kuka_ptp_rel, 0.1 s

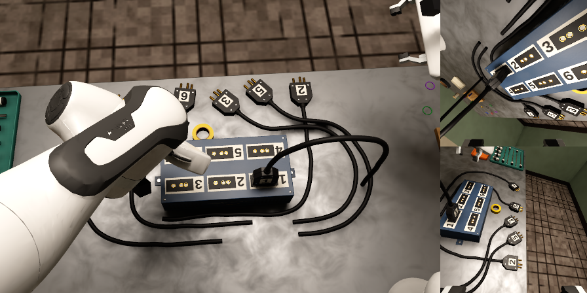R joints -8 -9 -5 134 58 71 41, 544 -321 1168, 15 80 -58, 97 1 26, 80. L joints 19 -16 12 155 65 40 -64, 401 98 1058, -2 -62 -79, 67 57 -47, 50. Camera 90 79 1827, 38 -5 -92, -12 -99 1

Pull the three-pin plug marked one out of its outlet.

L: PTP_REL {A1 1.64, A2 2.20, A3 0.96, A4 -0.59, A5 1.60, A6 -2.31, A7 -8.22}
